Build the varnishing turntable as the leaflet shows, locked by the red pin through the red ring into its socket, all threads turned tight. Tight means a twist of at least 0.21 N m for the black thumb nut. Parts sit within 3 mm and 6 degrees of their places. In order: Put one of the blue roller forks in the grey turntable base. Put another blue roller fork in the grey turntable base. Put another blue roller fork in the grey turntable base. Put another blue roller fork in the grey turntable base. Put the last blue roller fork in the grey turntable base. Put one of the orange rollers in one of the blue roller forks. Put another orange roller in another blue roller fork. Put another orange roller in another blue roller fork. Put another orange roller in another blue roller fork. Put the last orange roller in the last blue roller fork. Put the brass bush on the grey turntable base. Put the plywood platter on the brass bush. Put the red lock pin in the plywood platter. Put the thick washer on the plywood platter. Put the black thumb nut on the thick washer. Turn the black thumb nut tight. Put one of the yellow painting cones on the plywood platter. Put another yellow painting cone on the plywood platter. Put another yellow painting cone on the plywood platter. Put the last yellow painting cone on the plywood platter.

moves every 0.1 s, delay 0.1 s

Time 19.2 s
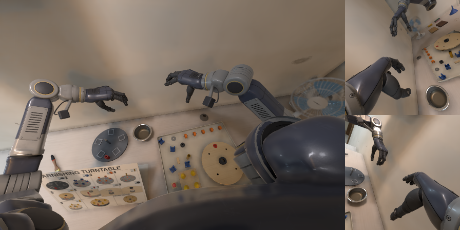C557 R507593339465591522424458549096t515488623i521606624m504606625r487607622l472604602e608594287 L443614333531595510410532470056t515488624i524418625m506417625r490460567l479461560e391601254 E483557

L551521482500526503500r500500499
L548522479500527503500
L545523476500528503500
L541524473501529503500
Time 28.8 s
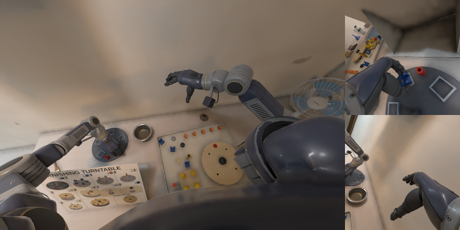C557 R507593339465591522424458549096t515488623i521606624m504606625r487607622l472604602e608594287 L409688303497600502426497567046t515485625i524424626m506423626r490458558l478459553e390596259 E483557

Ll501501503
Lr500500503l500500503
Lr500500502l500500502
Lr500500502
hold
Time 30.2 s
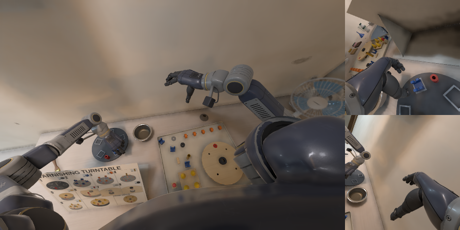C557 R507593339465591522424458549096t515488623i521606624m504606625r487607622l472604602e608594288 L423679304495600499419496559056t515489625i524418625m506418625r490460566l479461559e388594258 E483557

L566498503496484501500e513512511
L566500503496484501500e516512514
L566502503496485501500e519512516
L566503503496485500500e522513517
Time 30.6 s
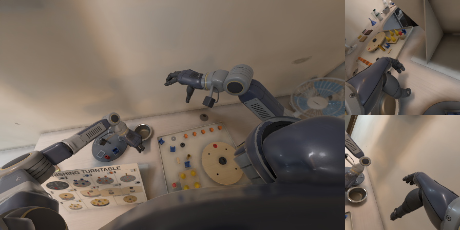C557 R507593339465591522424458549096t515488623i521606624m504606625r487607622l472604602e608594288 L451679305493599491408498539056t515489625i524418625m506418625r490460566l479461559e395599264 E483557

L565503503496484500500e524513517
L565504502496484500500e526512518
L564505503497484500500e528512518
L561505503497485500500e529511517
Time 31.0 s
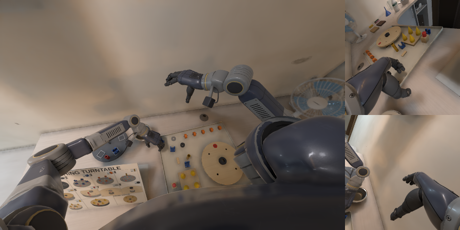C557 R507593339465591522424458549096t515488623i521606624m504606625r487607622l472604602e608594287 L480680306496598483401499516056t515489625i524418625m506418625r490460566l479461559e406604272 E483557

L553505502497487499500e528509515
L542504502498489499500
L530503501499492499500
L519502501499495500500
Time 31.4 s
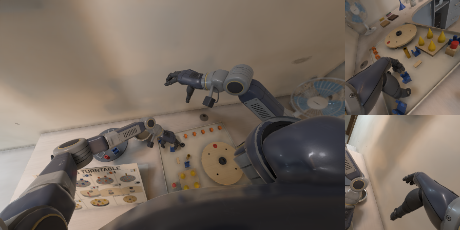C557 R507593339465591522424458549096t515488623i521606624m504606625r487607622l472604602e608594287 L499682307499598478400499500056t515489625i524418625m506418625r490460566l479461559e416607277 E483557

L509501500
hold
hold
L499499499
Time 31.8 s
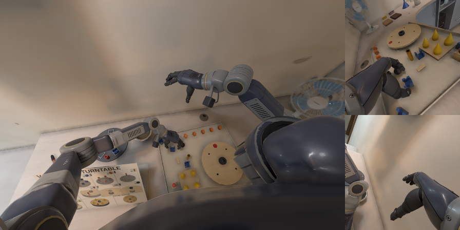C557 R507593339465591522424458549096t515488623i521606624m504606625r487607622l472604602e608594287 L502682307500597478400499499056t515489625i524418625m506418625r490460566l479461559e418607278 E483557

hold
hold
L499500499
L498500499
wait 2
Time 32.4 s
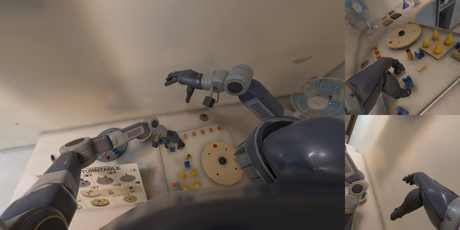C557 R507593339465591522424458549096t515488623i521606624m504606625r487607622l472604602e608594287 L501683307500598478400499499056t515489625i524418625m506418625r490460566l479461559e418607278 E483557

hold
L500505499500499499500t500496500i500505500m500505500
L499511499
L499514499t500496500i500505500m500505500
L499513499t500496500i500505500m500505500
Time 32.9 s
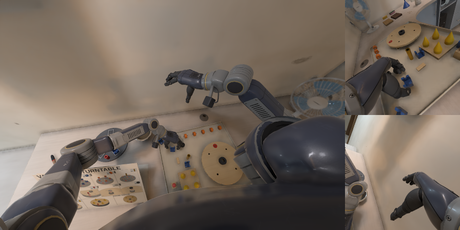C557 R507593339465591522424458549096t515488623i521606624m504606625r487607622l472604602e608594287 L501686307501597478400500498048t515485625i524422625m506422626r490460566l479461559e419609276 E483557

L500510499t500496500i500505500m500505500
L500507499t500495500i500505500m500505500
Lt500495500i500505500m500506500
L499501499t500495500i500505500m500506500
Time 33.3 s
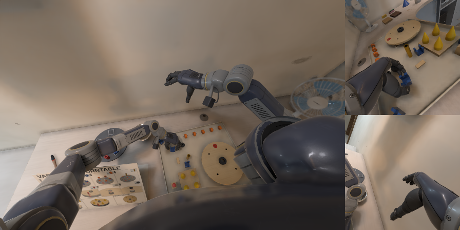C557 R507593339465591522424458549096t515488623i521606624m504606625r487607622l472604602e608594287 L501690307501597478400500498037t515480625i524429625m506428626r490460566l479461559e421611276 E483557

Lt500494500i500505500m500506500
Lt500494500i500505500m500506500
Lt500497499i500501499m500501499
Lt500492498i499503499m500503498r500500499
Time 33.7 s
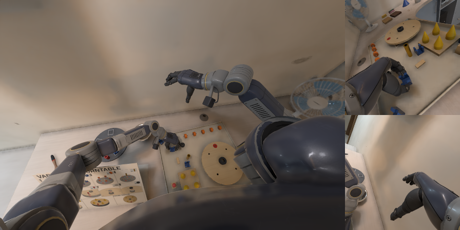C557 R507593339465591522424458549096t515488623i521606624m504606625r487607622l472604602e608594288 L501690308501597478400500498029t515477625i524433626m506433626r490460566l479461559e421611276 E483557

Lt501486496i499505498m500506497r500500497l500500497
L500498499t501484496i499507498m499508497e499497503
L500492498r500500497e496494504
L498484499r500500497l501499498
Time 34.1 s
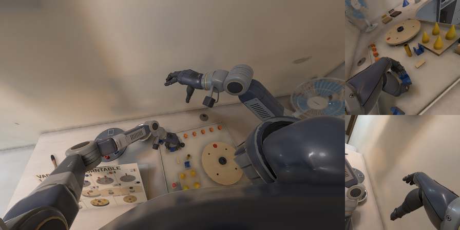C557 R507593339465591522424458549096t515488623i521606624m504606625r487607622l472604602e608594288 L501690307501597478400500498027t515475624i523433625m506433625r490460563l479460557e420609277 E483557

L492476503501499500500i499507499l501499498
L484470506501498500500r500500497l500499498
L469470512501495501500
L455475517501492502500r500499497l500500498e469484491
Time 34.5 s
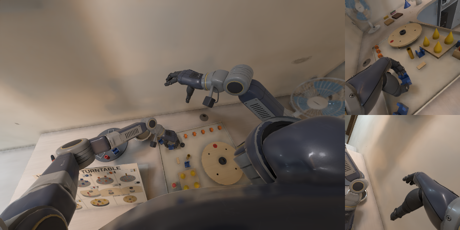C557 R507593339465591522424458549096t515488623i521606624m504606625r487607622l472604602e608594287 L496679310501598479400500495027t515475624i523433625m506433625r490460560l479459554e411605275 E483557

L445481520501491502500e468485487
L441485519501491502500r500499498l500499498e471488483
L439489518501491502500e474490481
L438492516502491503500e477490481
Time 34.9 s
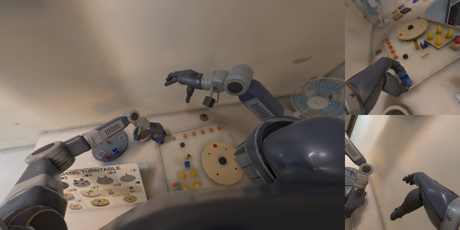C557 R507593339465591522424458549096t515488623i521606624m504606625r487607622l472604602e608594287 L473671318501598481402497482027t515475624i523433626m506433625r490459557l478459552e398599268 E483557

L437496514501490503500r499499499l500500499e480492481
L436498512501490503500e484493482
L436501510501491503500e487495483
L436503508501491503500e489496485
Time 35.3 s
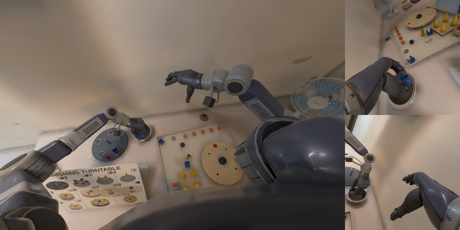C557 R507593339465591522424458549096t515488623i521606624m504606625r487607622l472604602e608594287 L445670325500599483406494467027t515475624i523433626m506433625r490458556l478458551e390597259 E483557

L437508505501491503500e492498487
L441513504501491503500e496500491
L453520501501493502500e502505497
L468524499501495501500e505507501
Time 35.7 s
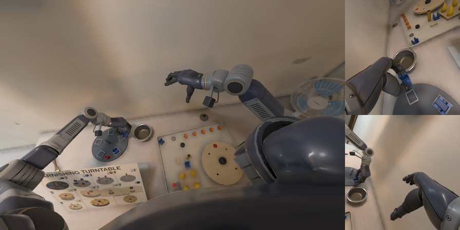C557 R507593339465591522424458549096t515488623i521606624m504606625r487607622l472604602e608594288 L418674328498599484411491455027t515475624i523433626m506433625r490458556l478458551e388597255 E483557

L484523499e507508505
L495518500
L500510500500500501500
hold
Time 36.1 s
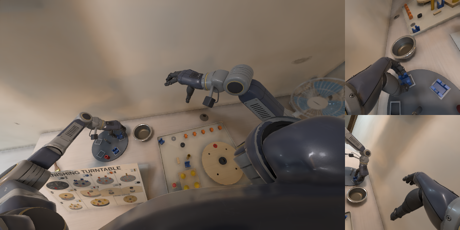C557 R507593339465591522424458549096t515488623i521606624m504606625r487607622l472604602e608594287 L412683328498599485413491452027t515475624i523433626m506433625r490458556l478458551e391600256 E483557

hold
hold
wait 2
L501499499
hold
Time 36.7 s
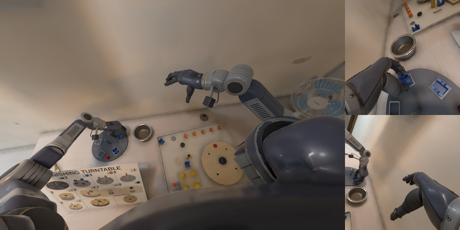C557 R507593339465591522424458549096t515488623i521606624m504606625r487607622l472604602e608594288 L412684328498599485413491452027t515475624i523433626m506433625r490458556l478458551e391600256 E483557

L501499499
hold
hold
L501503500498501500500
L501506500496501500500
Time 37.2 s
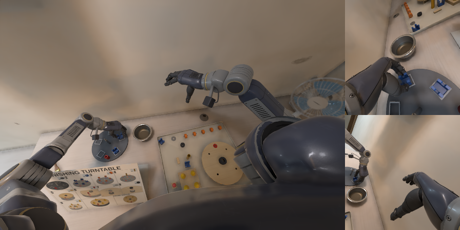C557 R507593339465591522424458549096t515488623i521606624m504606625r487607622l472604602e608594288 L412684328498599484413490452027t515475624i523433626m506433625r490458556l478458551e392600257 E483557

L502506499497501500500
L501504498
L501502498
L501501499500500498500
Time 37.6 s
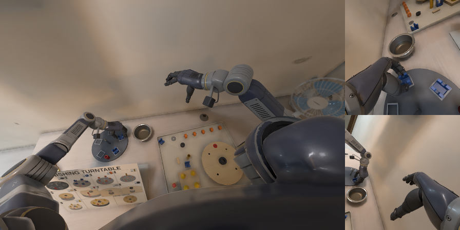C557 R507593339465591522424458549096t515488623i521606624m504606625r487607622l472604602e608594287 L413686327498598481412489454027t515475624i523433626m506433625r490458556l478458551e393600259 E483557

L500502499499500495500
L498502500498500493500
L497503500498500492500
L497503500498500493500
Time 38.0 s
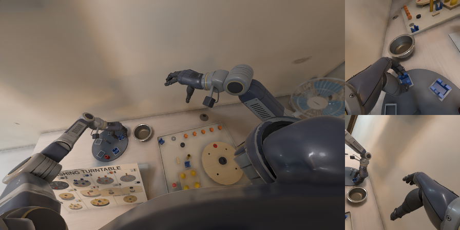C557 R507593339465591523424458549096t515488623i521606624m504606625r487607622l472604602e608594288 L412687328505598479412495454027t515475624i523433626m506434625r490458556l478458551e397602264 E483557

L499502500499500496500
hold
hold
hold
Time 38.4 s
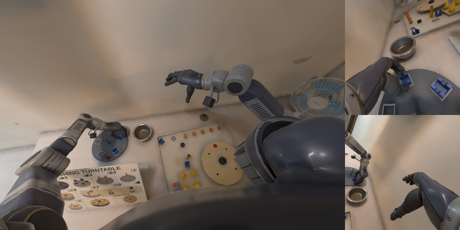C557 R507593339465591523424458549096t515488623i521606624m504606625r487607622l472604602e608594288 L412688328511597477411499454027t515476624i523434625m506434625r490458556l478458551e399602266 E483557

Lt500489498i500506499m500505499
Lt500496500i500502500m500502500
Lt500501500i500499500m500499500
Lt500502500i500497500m500498500
Lt500503500i500496500m500496500
Lt500503500i500496500m500495500
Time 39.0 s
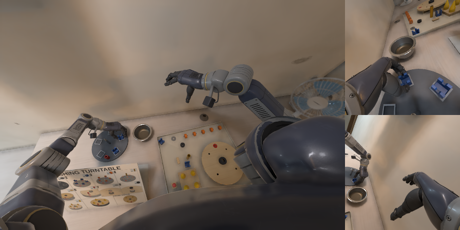C557 R507593339465591522424458549096t515488623i521606624m504606625r487607622l472604602e608594288 L412688328510597477411499454033t515479625i524431626m506431625r490458556l478458551e399602266 E483557

Lt500506500i500493500m500493500r500500503l501501504
Lt500503500m500494500r500501504l500501503
Lr500502507l501502506
Ll500500503
